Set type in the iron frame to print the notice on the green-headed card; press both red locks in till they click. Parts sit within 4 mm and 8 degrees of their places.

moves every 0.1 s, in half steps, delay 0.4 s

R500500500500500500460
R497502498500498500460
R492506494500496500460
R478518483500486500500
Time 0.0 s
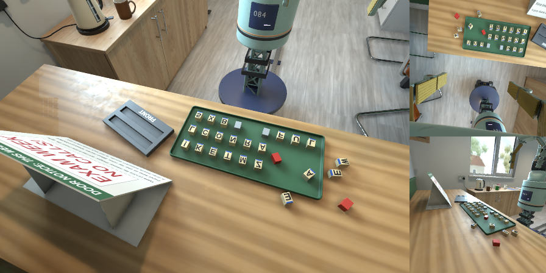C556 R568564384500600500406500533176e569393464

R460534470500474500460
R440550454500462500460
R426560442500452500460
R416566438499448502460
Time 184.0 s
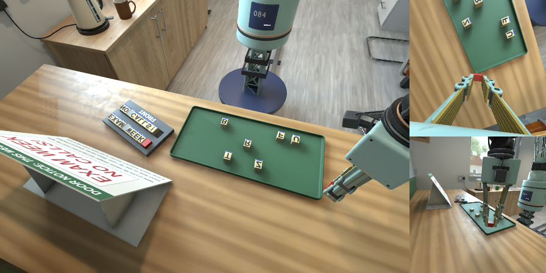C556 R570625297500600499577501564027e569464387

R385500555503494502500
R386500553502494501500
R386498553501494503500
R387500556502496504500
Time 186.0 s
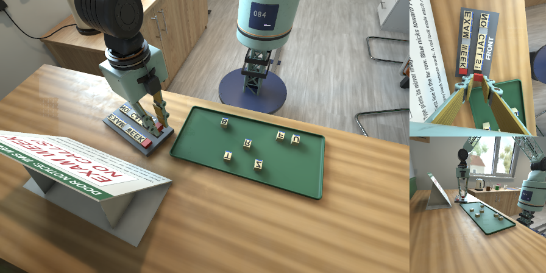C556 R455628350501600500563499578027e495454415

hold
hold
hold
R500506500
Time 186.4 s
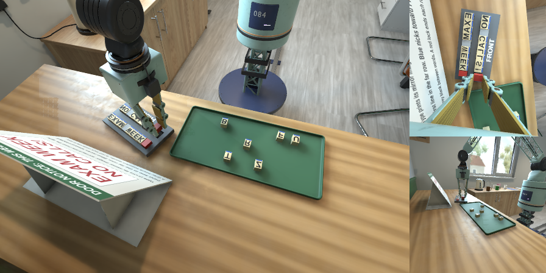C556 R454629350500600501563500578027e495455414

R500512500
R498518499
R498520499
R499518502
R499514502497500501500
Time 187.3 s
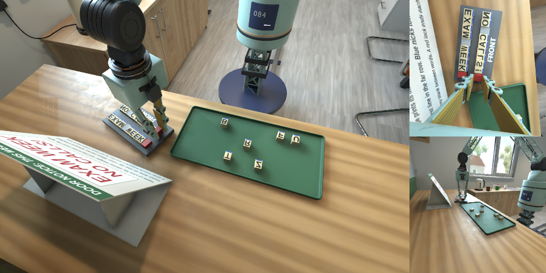C556 R454634350500600501563499578027e494458413

R500516500
R500520500500500500500
hold
hold
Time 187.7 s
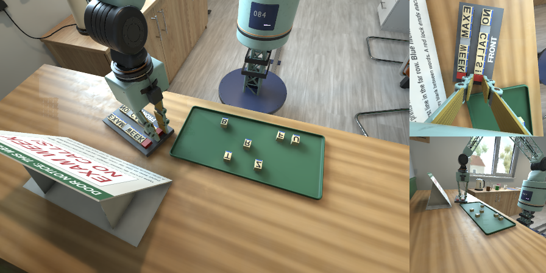C556 R454636350500600500563500578027e494459412

R500512500
R500504500
R500500500
R500498500
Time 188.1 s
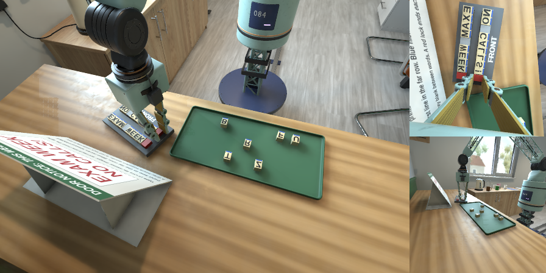C556 R454637350500600500563500578027e494460412

hold
hold
R500500500
R500504500
hold
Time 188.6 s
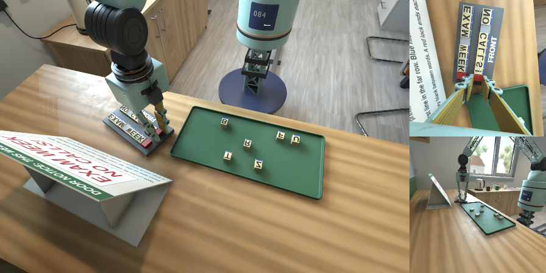C556 R454637350500600500563500578027e494460412

hold
R500504500500500500513
hold
hold
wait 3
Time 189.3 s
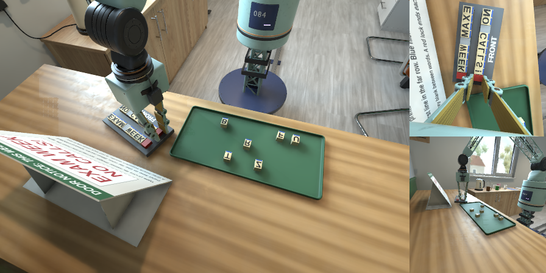C556 R454637350500600500563500578029e494460412

R500496500
R500488500
R500472500
R502456501
R505442506
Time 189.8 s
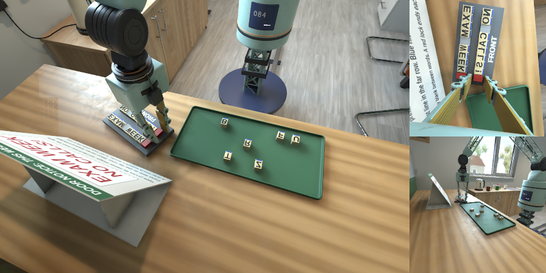C556 R454637350500600500563500578040e494460412

R510434517
R518428530
R524428539
R528432544
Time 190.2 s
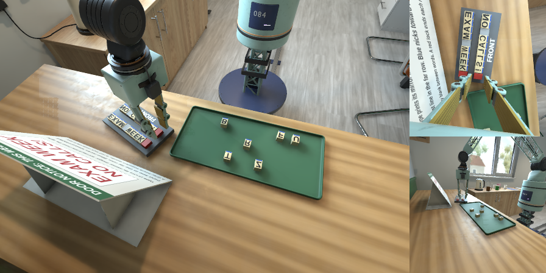C556 R454630350500600500563500578040e495456414

R530438545
R526452540
R520466528
R510482517
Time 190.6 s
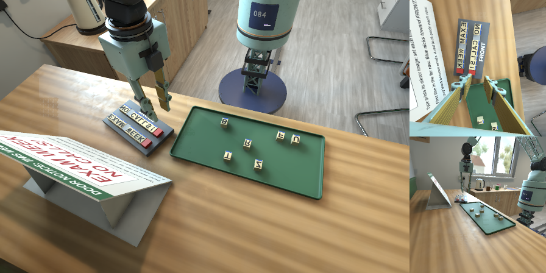C556 R458614357499600499563501578040e500443422

hold
R502500501
hold
hold
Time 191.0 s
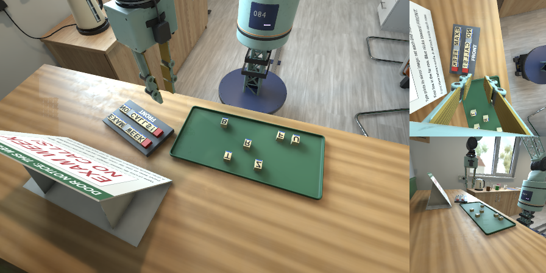C556 R463605364499600499563502578040e505431430

hold
hold
hold
hold
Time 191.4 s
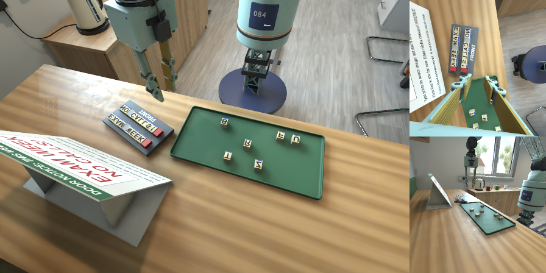C556 R463605365500600500563500578040e505431430

hold
hold
hold
hold
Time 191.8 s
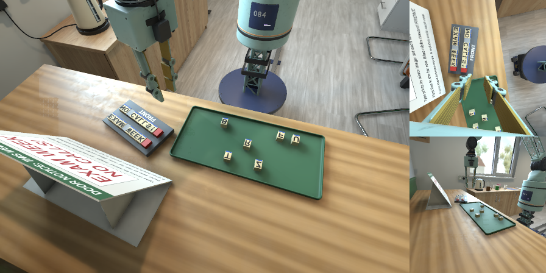C556 R463605365500600500563500578040e505431430

hold
hold
hold
hold
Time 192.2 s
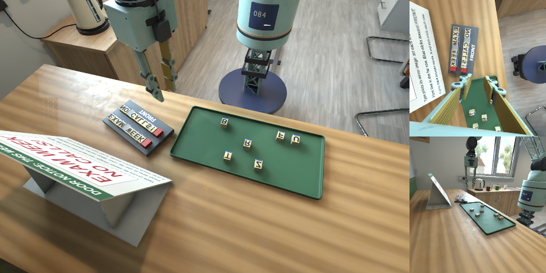C556 R463605365500600500563500578040e505431430

done
